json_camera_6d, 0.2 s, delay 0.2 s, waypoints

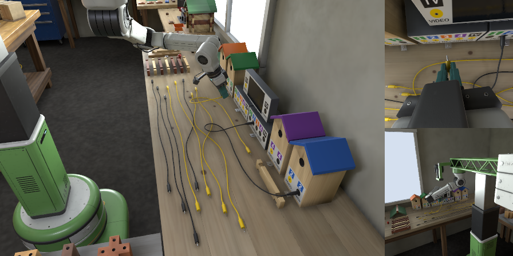R 148 -156 1230, 41 64 65, 32 57 -76, 11. Base. Camera 712, 0 -80 -60
{"arm": {"position": [0.148, -0.156, 1.230], "rotation": [0.855, -0.518, -0.028, 0.318, 0.566, -0.761], "gripper": 0.011}, "base": [0.000, 0.000, 0.000]}

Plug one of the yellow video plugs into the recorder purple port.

{"arm": {"position": [0.186, -0.101, 1.241], "rotation": [0.883, -0.456, -0.111, 0.201, 0.580, -0.790], "gripper": 0.000}, "base": [0.000, 0.000, 0.000]}
